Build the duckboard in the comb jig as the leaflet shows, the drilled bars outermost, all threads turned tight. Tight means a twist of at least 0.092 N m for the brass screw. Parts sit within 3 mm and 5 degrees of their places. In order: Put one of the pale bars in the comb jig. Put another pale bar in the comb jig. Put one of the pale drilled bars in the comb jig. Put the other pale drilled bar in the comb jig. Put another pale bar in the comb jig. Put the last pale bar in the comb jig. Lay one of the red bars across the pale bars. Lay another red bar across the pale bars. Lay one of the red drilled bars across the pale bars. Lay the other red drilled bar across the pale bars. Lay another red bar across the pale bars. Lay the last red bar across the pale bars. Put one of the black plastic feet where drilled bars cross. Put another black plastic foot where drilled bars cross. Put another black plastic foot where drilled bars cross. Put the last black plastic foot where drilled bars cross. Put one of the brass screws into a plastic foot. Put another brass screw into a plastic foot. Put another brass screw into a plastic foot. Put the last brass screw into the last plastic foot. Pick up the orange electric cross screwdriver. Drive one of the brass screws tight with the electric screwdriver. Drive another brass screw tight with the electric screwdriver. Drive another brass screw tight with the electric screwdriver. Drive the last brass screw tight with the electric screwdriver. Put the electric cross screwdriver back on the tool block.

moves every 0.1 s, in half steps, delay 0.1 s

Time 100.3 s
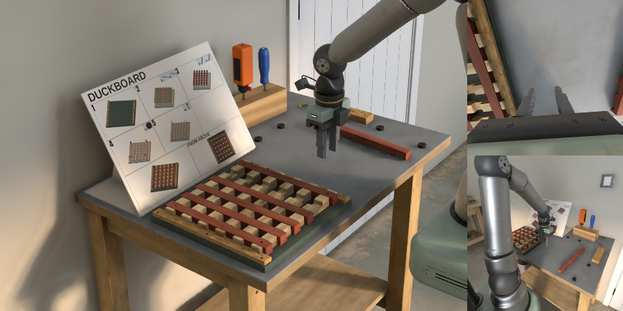C528 R553712651499600499569501572037e612598610

R579500567501502497500
R579500567501504497500
R581500566500504500500
R580500569500504500500
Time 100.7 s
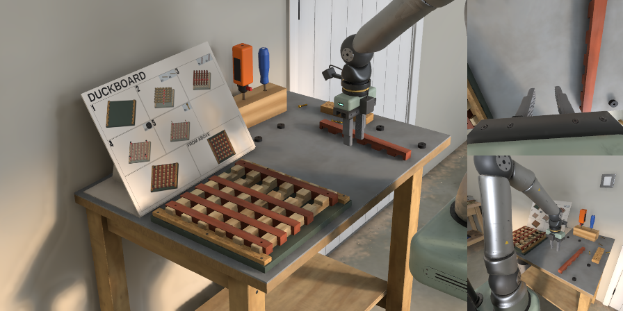C528 R573712668500600499571501570037e618597613

R577502568
R567508559502502499500
R546520539502502499500e479504511
R526524522
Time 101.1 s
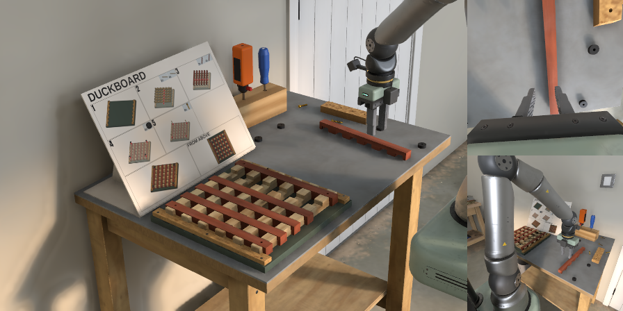C528 R585714679500600500572500569037e616597616

hold
R503502503
hold
hold
R487502512
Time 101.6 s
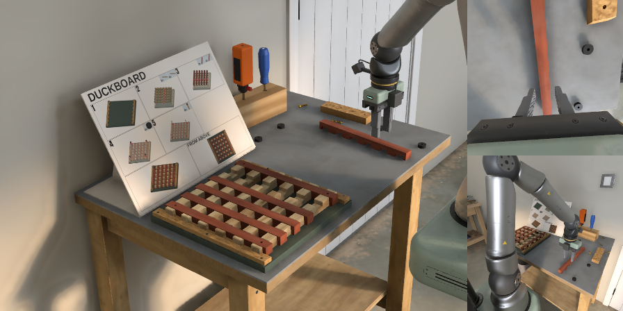C528 R586715680500600500572500569037e614598617

R475504523
R464510539
R456516546
R467532535
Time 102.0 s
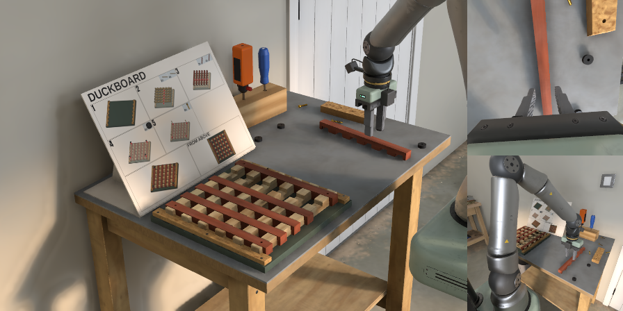C528 R580717686500600500572500569037e604601622

R485540515
R497534503
R500524500
hold
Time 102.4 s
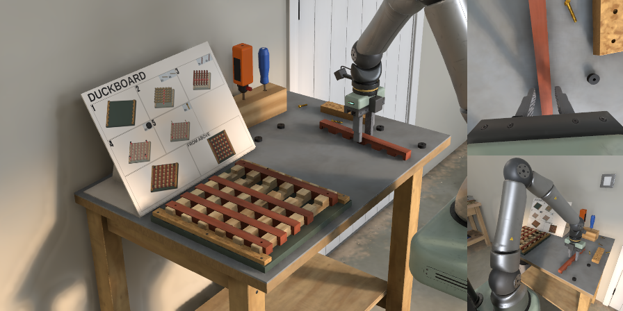C528 R577724689500600500572500569037e597605626

hold
R500500500
R500500500500502500464
hold
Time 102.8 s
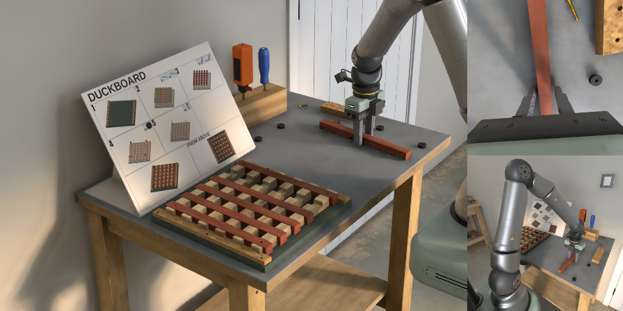C528 R577725689500600500572500569037e597605626

hold
hold
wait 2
R500478500
R497454497
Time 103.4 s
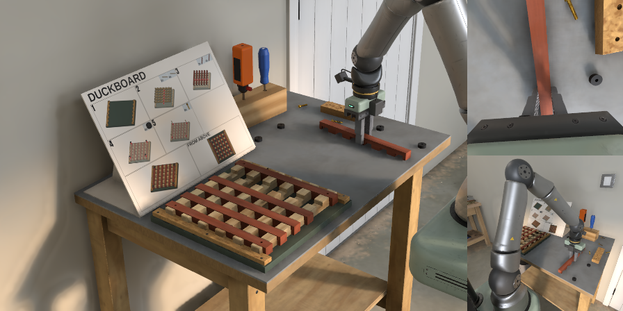C528 R577725689500600500573500569022e598604625

R485436485
R470434469500498500500
R451458444
R435488430500496500500
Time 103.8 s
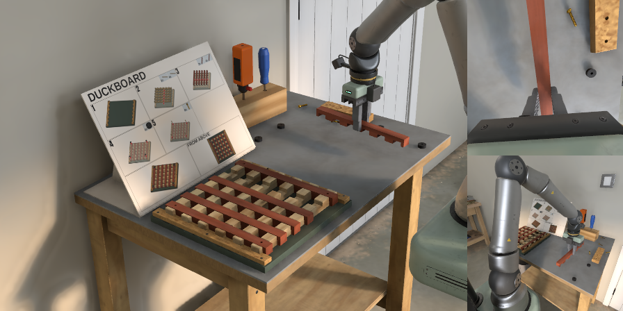C528 R572711684500600500572500569022e607600618

R427502422e492498471
R428502419498496501500e488500470
R428500419498496501500e489502474
R427500422500496500500
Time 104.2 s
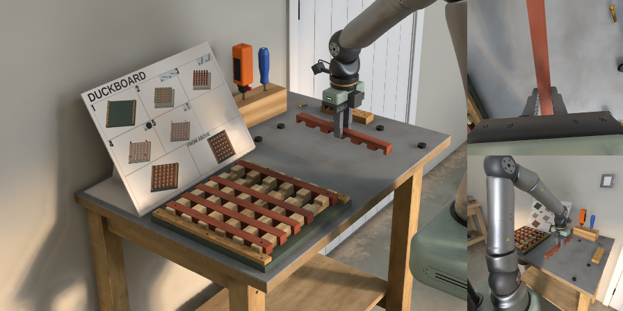C528 R554711665500600500570500571022e605600611

R427502422500496500500
R429502421498496501500
R429502421498496501500
R426500420500496500500
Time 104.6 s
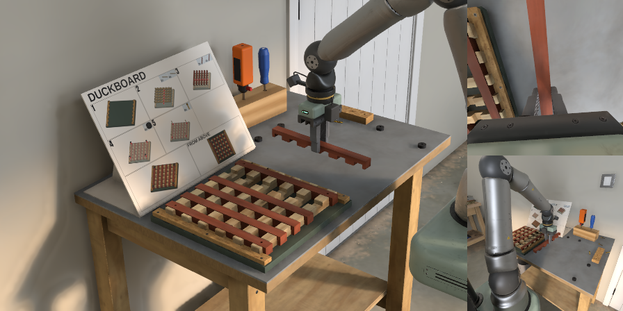C528 R538712647500600500568500573022e600601607

R426502420500496500500
R429502421498496501500
R430502423499496503500
R433500426501496502500
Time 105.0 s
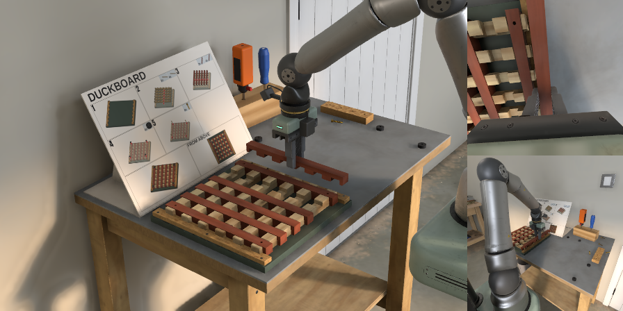C528 R524712632501600499566500575022e592604601

R448500441
R464500461500498500500e478514479
R481500480
hold
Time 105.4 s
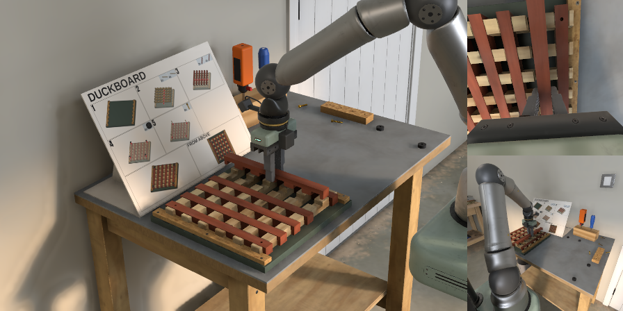C528 R514712620500600500564500576022e588607596

R501500502498500501500
hold
hold
R500510500
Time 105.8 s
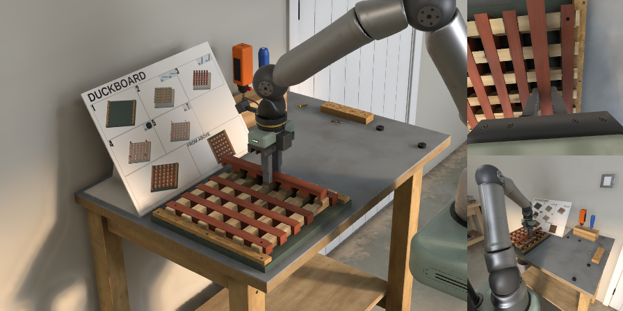C528 R514712620500600499564501576022e588607597

R498522501
R498526501
R501522502
R502520499
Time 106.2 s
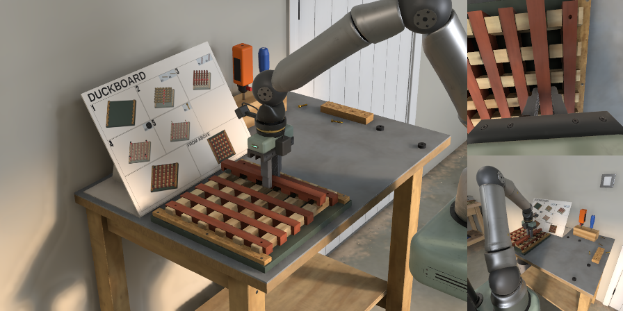C528 R514717620500600499564500576022e585609596

R500520500
R500518500
R500516500
R500510500
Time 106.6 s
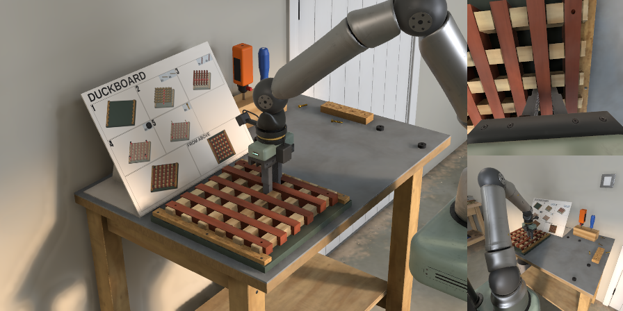C528 R514721620500600499564500576022e583610596

hold
R500502500
hold
R500500500
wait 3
R500500500500500500512
hold
hold
